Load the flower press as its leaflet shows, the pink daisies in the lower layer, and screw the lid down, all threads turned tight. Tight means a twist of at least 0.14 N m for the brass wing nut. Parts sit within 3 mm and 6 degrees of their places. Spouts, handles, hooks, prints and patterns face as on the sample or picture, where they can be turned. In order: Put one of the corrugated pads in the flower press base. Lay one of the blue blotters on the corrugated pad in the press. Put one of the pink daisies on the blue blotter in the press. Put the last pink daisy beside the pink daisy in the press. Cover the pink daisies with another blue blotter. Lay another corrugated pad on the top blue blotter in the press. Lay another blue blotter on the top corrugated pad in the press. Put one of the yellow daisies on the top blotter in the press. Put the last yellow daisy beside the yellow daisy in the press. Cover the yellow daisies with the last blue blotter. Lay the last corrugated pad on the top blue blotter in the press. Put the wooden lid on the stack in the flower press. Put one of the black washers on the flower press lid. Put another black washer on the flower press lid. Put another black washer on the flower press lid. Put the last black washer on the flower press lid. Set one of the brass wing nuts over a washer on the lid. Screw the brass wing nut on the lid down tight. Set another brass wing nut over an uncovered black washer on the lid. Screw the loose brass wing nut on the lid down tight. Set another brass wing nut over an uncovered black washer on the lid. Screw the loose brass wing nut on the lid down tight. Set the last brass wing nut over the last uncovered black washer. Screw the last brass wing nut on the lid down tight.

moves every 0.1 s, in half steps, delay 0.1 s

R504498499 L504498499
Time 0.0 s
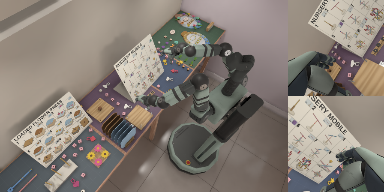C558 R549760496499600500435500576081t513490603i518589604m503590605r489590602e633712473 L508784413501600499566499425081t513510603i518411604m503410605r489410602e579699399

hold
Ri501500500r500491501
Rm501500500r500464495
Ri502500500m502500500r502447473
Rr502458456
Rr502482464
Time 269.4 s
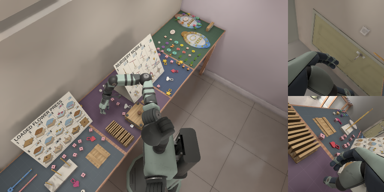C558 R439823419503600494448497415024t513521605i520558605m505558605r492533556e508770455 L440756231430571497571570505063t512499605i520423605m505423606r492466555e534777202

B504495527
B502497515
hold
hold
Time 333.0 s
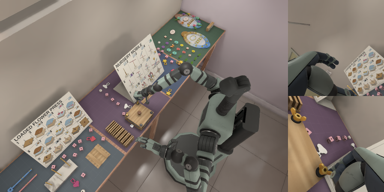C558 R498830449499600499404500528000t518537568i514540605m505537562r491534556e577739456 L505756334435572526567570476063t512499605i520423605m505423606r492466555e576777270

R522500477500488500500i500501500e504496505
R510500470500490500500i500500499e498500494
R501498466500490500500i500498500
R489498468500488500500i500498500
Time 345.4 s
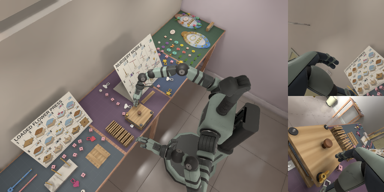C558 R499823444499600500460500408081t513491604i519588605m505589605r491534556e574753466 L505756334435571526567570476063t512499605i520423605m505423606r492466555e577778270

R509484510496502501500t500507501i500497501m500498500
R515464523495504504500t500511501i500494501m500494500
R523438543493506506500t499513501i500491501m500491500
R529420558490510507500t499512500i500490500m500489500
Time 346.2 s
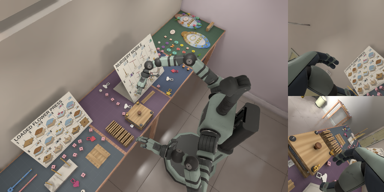C558 R506802458492599491452488413050t513510604i520572606m505573605r491534556e587739478 L506756334435571526567570476063t512499605i520423605m505423606r492466555e577778270

R535410565489510505500t500504500i500490500m500489500
R535412565487512506500t500503500i500494500m500495500
R537412564489512505500t500503500i500495500m500495500
R540412566489512505500t500503500
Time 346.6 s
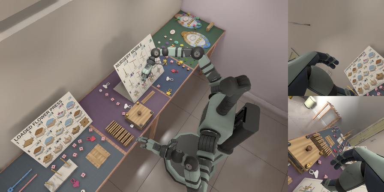C558 R513783471486598484446479419031t513517604i520560606m505560606r491534556e600733487 L505756334435571526567570476063t512499605i520423605m505423606r492466555e577778270

R542416565488512503500i500496499m500497499
R545420568490514503500t501510498i499494498m500495498r500500498
R548426572492514500500t500502500i500501500m499500500r501500500
R551434575492512500500i500502500m500501500
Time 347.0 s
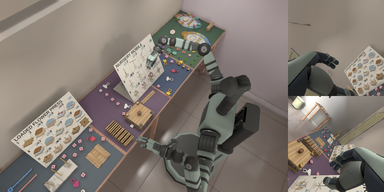C558 R521765485481596478440471426022t513522604i520555605m505556605r491534555e611731493 L506756334435571526567570476063t512499605i520423605m505423606r492466555e577778270

R547456570494512500500i500503501m500502501r500500501
R541474563496510499500t500498500
R526490538t500499500
R510498512
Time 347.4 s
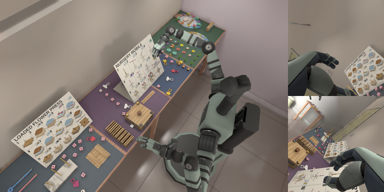C558 R531755500479594475433467433023t513522604i520558605m505557605r492534556e618732497 L506756335435571526567570476063t512499605i520423605m505423606r492466555e577778270

R502500499500500500500
hold
hold
hold
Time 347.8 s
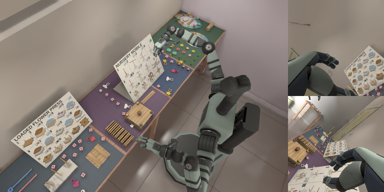C558 R532755502479594475433467433024t513521604i520558606m505557605r492534556e619733498 L505756334435572526567570476063t512499605i520423605m505423606r492466555e577778270

B500498501
B501492503
B501483506
B502473509
B503464512
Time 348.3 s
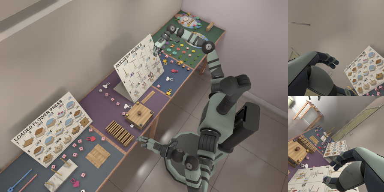C558 R532755503479595475433468433024t513521604i520558606m505557605r492534556e619733501 L507756335435571525568570477063t512499605i520423605m505423606r492466555e579778273

B504456514
B504449517
B505443519
B506439521
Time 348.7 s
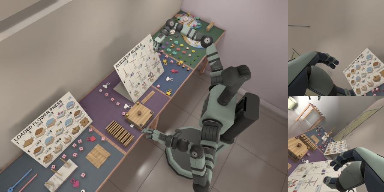C558 R532755515480594474436467431024t513521604i520558606m505557605r492534556e619733517 L513756346434571523568570479063t512499605i520423605m505423606r492466555e588777288

B506435522
B506432523
B506430524
B506431524
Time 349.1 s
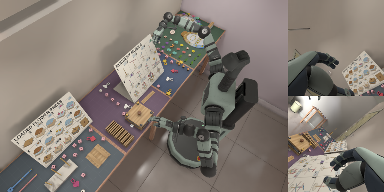C558 R531755536482594472441467426024t513521604i520558606m505557605r492534556e618733542 L524756367432571518570570484063t512499605i520423605m505423606r492466555e602778311

B506432523
B506434522
B506437521
B505443519
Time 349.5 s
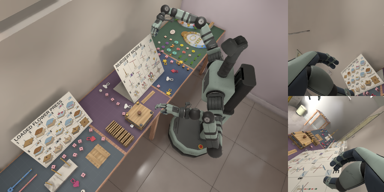C558 R529755557484594471446467422024t513521604i520558606m505557605r492534556e614733569 L533756388431571513571570489063t512499605i520423605m505423606r492466555e615778337

B505448518
B504456515
B503463512
B502471510
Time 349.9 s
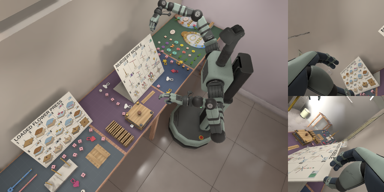C558 R526755573486594470451467420024t513521604i520558606m505557605r492534556e611733589 L539756405431571509571570492063t512499605i520423605m505423606r492466555e624778358

B502480507
B501490504
hold
hold
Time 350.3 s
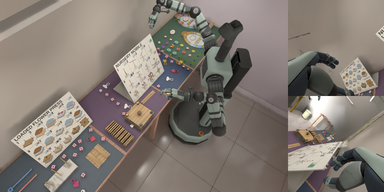C558 R524755580486594470452467419024t513521604i520558606m505557605r492534556e609733597 L542756411430571508571570494063t512499605i520423605m505423606r492466555e627778366

hold
hold
hold
R506514529502504499500
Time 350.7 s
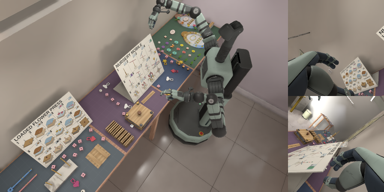C558 R524755578486594470452467418024t513521604i520558606m505557605r492534556e609733597 L541756410431571508571570494063t512499605i520423605m505423606r492466555e627778366

R511532553505508496500
R513556561507512494500
R511576559508512493500
R511588559509512495500
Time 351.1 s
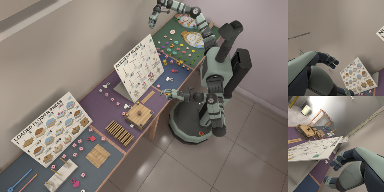C558 R525762587487596473447471420024t513521604i520558606m505557605r492534556e610734599 L541756410431571508571570494063t512499605i520423605m505423606r492466555e627778366

R510588557509512495500
R510588557509514495500
R510588557508514493500
R510588555507512494500
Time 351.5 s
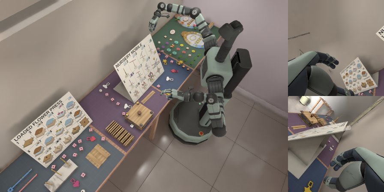C558 R527779598489597480440477423024t513521604i520558606m505557605r492534556e611738602 L541756410431571508571570494063t512499605i520423605m505423606r492466555e627778366

R510588555507512496500
R509588554509514495500
R511588553509514495500
R511590551509512495500
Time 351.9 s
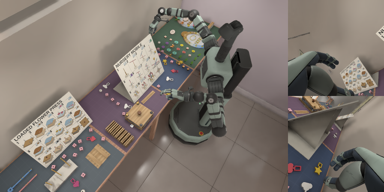C558 R529800612492599487431485429024t513521604i520558606m505557605r492534556e609744604 L541756410431571508571570494063t512499605i520423605m505423606r492466555e627778366

R509592552508512493500
R508590550508514493500
R508592550509514495500
R509590545507512496500
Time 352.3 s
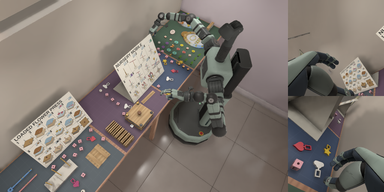C558 R531820623496600493424492436024t513521604i520558606m505557605r492534556e606756606 L541756410431571508571570494063t512499605i520423605m505423606r492466555e627778366

R508586543507512496500
R508568533507510496500
R506544521
R503520510502504499500
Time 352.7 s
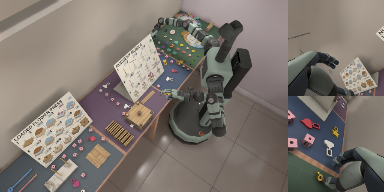C558 R532838633499600499419498442024t513521604i520558606m505557605r492534556e604770607 L541756411431572508571570494063t512499605i520423605m505423606r492466555e627778366

hold
hold
hold
hold
hold
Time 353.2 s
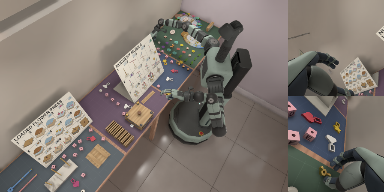C558 R532841634499600500418499443024t513521604i520558606m505557605r492534556e603774606 L541756410430571508571570494063t512499605i520423605m505423606r492466555e627778366

R501498496
R500496494
hold
hold
hold
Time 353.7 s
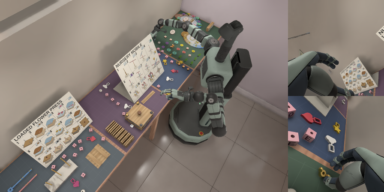C558 R532841634499600500418499443024t513521604i520558606m505557605r492534556e603773606 L541756410431571508571570494063t512499605i520423605m505423606r492466555e627778366

R501510496500496500500
R503520495500492500500
R503526495
R503524497500496500500
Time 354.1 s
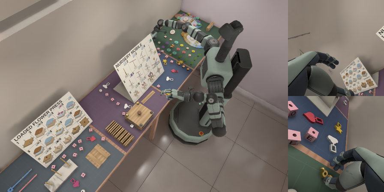C558 R532843633499600500419499441024t513521604i520558606m505557605r492534556e603776606 L542756410431571508571570494063t512499605i520423605m505423606r492466555e627778366

R504518499
R504512499
hold
R502500499
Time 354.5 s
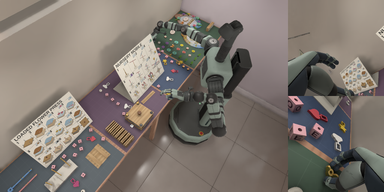C558 R532847633499600500420499440024t513521604i520558606m505557605r492534556e602781605 L541756410431571508571570494063t512499605i520423605m505423606r492466555e627778366

hold
hold
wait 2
R503500497
hold
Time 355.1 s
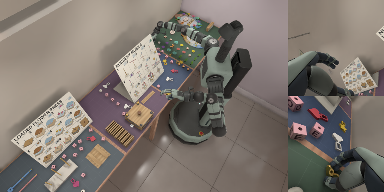C558 R532847633499600500420499440024t513521604i520558606m505557605r492534556e602782604 L541756410430571508571570494063t512499605i520423605m505423606r492466555e627778366

R504500499
Ri501500499
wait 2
Rt500503500i500497500m500496500
Rt500504500m500495500
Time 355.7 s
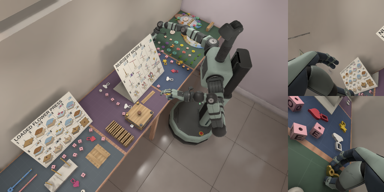C558 R532847633499600500420499440023t513521604i520557605m505557605r492534556e602781604 L541756410431571508571570494063t512499605i520423605m505423606r492466555e627778366

Rt500505500m500495500
Rt500505500i500497501m500495500
Rt500505500i500497501m500495500
Rt500506500i500496500m500495500
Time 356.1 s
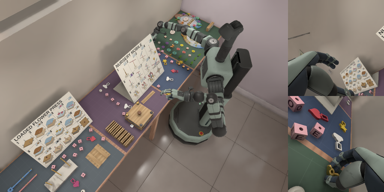C558 R532847633500600500420500440016t512524605i520554605m505551605r492534556e602781604 L542756410430571508571570494063t512499605i520423605m505423606r492466555e627778366

Rt500507500i500494500m500495500
Rt500508500i500494500m500494500
Rt500503499i500494500m500500499
Rt500507498i499498499m500498499
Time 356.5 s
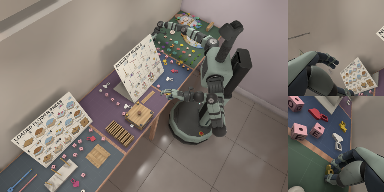C558 R532847633500600500420500440009t513526606i521548606m505546606r492534556e602781604 L542756410430571508571570494063t512499605i520423605m505423606r492466555e627778366

Rt501512496i499497498m500496498r500500498
Rt501512497
R501498498r500500497
R501492498
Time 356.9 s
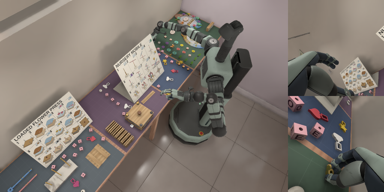C558 R532847633500600500420500440008t513527605i520548605m506546606r492534554e602781604 L542756410431571508571570494063t512499605i520423605m505423606r492466555e627778366

R501482498
R504468499i499495499r500500498
R504466499
R504474499
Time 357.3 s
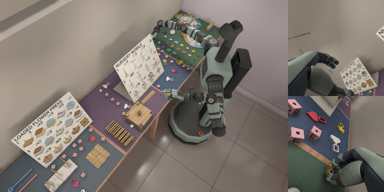C558 R532843633500600500420499440007t513528605i521549606m506547606r492534551e602777605 L541756410431572508571570494063t512499605i520423605m505423606r492466555e627778366

R501484498r500501499
hold
hold
hold
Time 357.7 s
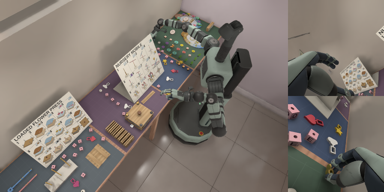C558 R532841633499600500420499440007t513528605i521548606m506546606r492535550e603774606 L541756410431571508571570494063t512499605i520423605m505423606r492466555e627778366

hold
R498482492498500501500
R491462484494500502500
R483432470490500503500
R478412461488500503500
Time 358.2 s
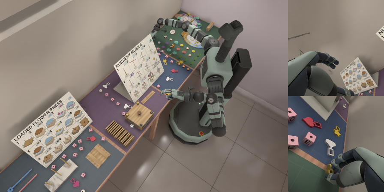C558 R531837632499600498420498440007t513528605i521548606m506546606r492535550e603772606 L541756411431571508571570494063t512499605i520423605m505423606r492466555e627778366

R475400455488498503500
R476398453486498502500
R478400452486500502500
R480400452486500502500
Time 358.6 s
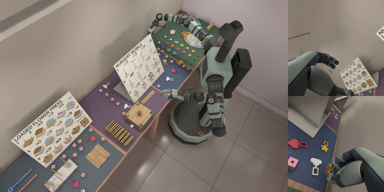C558 R526818623497599489421491440007t513528605i521548606m506546606r492535550e603761605 L541756410430571508571570494063t512499605i520423605m505423606r492466555e627778366

R482402451488498501500
R483400449488498501500
R484400446488498501500
R488404443489496499500
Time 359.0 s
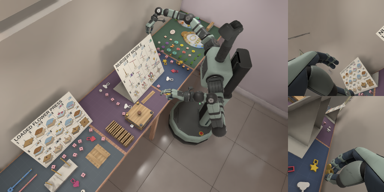C558 R521796612496598479421484440007t513528605i521548606m506546606r492535550e603751603 L541756410431571508571570494063t512499605i520423605m505423606r492466555e627778366

R489406441489496499500
R489408439489496497500
R491412434491496496500
R492414428493496496500
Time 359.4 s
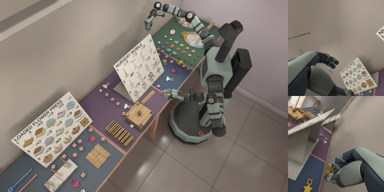C558 R518776600498596471423480440007t513528605i521548606m506546606r492535550e602744599 L541756410431571508571570494063t512499605i520423605m505423606r492466555e627778366

R494420423493496496500
R497428418493496496500
R498440407494494495500
R500454400496494495500
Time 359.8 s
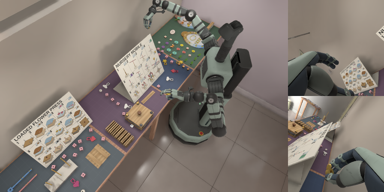C558 R516759583502594466424479438007t513528605i521548606m506546606r492535550e601736593 L541756410431571508571570494063t512499605i520423605m505423606r492466555e627778366

R501474396498494494500
R505492394498494494500
R507516394500496494500
R508534398501496496500
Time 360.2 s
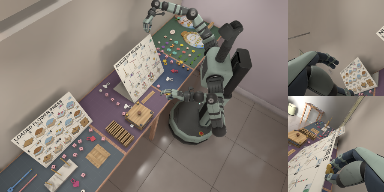C558 R516753561508593465426482435007t513528605i521548606m506546606r492535550e601729586 L541756410431571508571570494063t512499605i520423605m505423606r492466555e627778366

R510548404503496495500
R513558409503498495500
R513568415505500496500
R514572419508500498500e488492472
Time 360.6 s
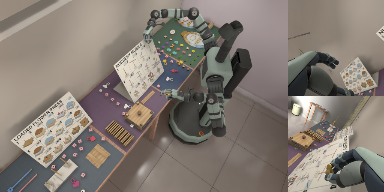C558 R517763540512594467427486433007t513528605i521548606m506546606r492535550e600724580 L541756410431571508571570494063t512499605i520423605m505423606r492466555e627778366

R516574425508500500500
R517576429508502500500
R514560446506502500500
R510540464504500501500
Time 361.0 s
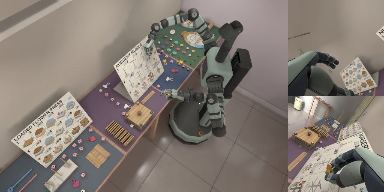C558 R520779523513595472427491433007t513528605i521548606m506546606r492535550e598722574 L541756410431571508571570494063t512499605i520423605m505423606r492466555e627778366

R506518484
hold
hold
hold
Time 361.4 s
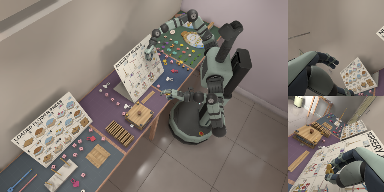C558 R520785518513596474426492433007t513528605i521548606m506546606r492535550e596722571 L541756410431571508571570494063t512499605i520423605m505423606r492466555e627777366

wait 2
R503500503
R502500506
hold
R503498503
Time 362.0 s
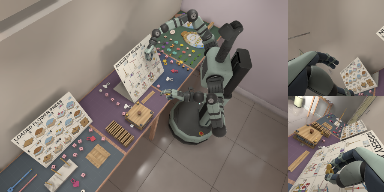C558 R520785518513596474427492433007t513528605i521548606m506546606r492535550e596722571 L541756410431571508571570494063t512499605i520423605m505423606r492466555e627778366

hold
hold
R502498501 B500502500
B501509500
B503518500
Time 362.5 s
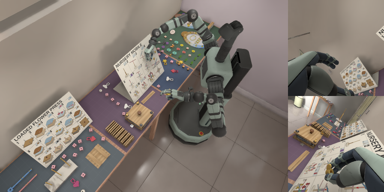C558 R520785518513596474427492433007t513528605i521548606m506546606r492535550e596722571 L541756410431571508571570494063t512499605i520423605m505423606r492466555e627778366

B504527500
R500500492502500499500 B505535500
B506543500
B507549500
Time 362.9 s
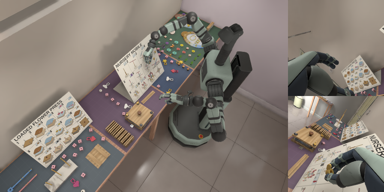C558 R518785511513596474426492433007t513528605i521548606m506546606r492535550e594722561 L539756403430571508571570494063t512499605i520423605m505423606r492466555e624778356

B508554500
R502498499 B509559500
B509562500
B509563500
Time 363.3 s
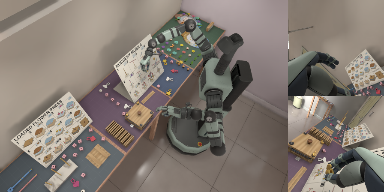C558 R512784486513596474426492433007t513528605i521548606m506546606r492535550e588722539 L533756378430571508571570494063t512499605i520423605m505423606r492466555e618778334

B509563500
B509562500
B508559500
B508556500
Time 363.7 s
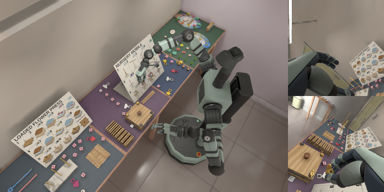C558 R505785459513596475426493433007t513528605i521548606m506546606r492535550e581722512 L526756351431572508571570494063t512499605i520423605m505423606r492466555e611778307

B507550500
B506543500
B505536500
B504527500
